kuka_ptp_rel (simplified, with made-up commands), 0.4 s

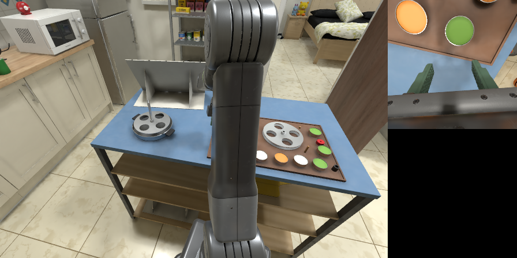R joints -26 33 87 5 60 86, 510 171 84, -3 8 -100, -88 -47 -1, 66. Torso joints 406. Base. Camera -90 32 616, 70 28 -66, 37 -93 0

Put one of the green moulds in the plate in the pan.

PTP_REL {A1 2.70, A2 0.78, A3 4.01, A4 -4.53, A5 -4.69, A6 -5.83}
